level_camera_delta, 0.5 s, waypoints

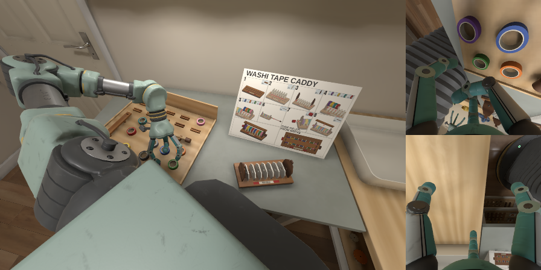R 537 443 -177, 0 100 0, -75 0 66, 142, tips 0 -82 147, 71 41 147, -71 41 147. L -136 526 311, 14 85 -50, -11 52 85, 58, tips 0 -29 102, 36 -21 147, -36 -21 147. Base. Head 42 52. Camera 594, 0 78 62, 100 0 0

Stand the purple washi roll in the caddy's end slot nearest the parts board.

R500500500 L430527514484484504499t500501500i500500500m500500500 B500500500 E499500
